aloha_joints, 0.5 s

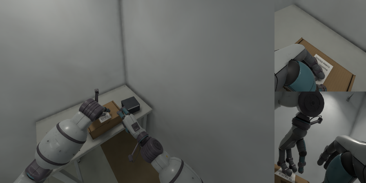R joints 7 21 -27 124 -38 -14 52, 575 -5 155, 78 36 -51, 47 18 86, 50, tips 21 23 153, 30 93 155, 6 93 154. L joints 42 30 -39 118 15 -96 136, 673 100 126, 46 -54 -71, -28 -84 46, 18, tips 21 -41 154, 30 -76 155, 6 -83 157. Torso joints 526. Base. Camera 162 -17 710, 75 -15 -65, -20 -98 0
[0.732, 0.527, -0.687, 2.058, 0.266, -1.671, 2.380, 0.15, 0.021, -0.041, 0.154, 0.030, -0.076, 0.155, 0.006, -0.083, 0.157, 0.114, 0.365, -0.472, 2.164, -0.667, -0.243, 0.911, 0.42, 0.021, 0.023, 0.153, 0.030, 0.093, 0.155, 0.006, 0.093, 0.154, 0.526, 0.000, 0.000, 0.000]

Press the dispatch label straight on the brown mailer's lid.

[0.728, 0.520, -0.678, 2.035, 0.280, -1.657, 2.371, 0.16, 0.021, -0.041, 0.153, 0.030, -0.075, 0.154, 0.004, -0.084, 0.158, 0.099, 0.408, -0.440, 2.189, -0.643, -0.236, 0.929, 0.42, 0.021, 0.023, 0.153, 0.030, 0.093, 0.155, 0.006, 0.093, 0.154, 0.526, 0.000, 0.000, 0.000]
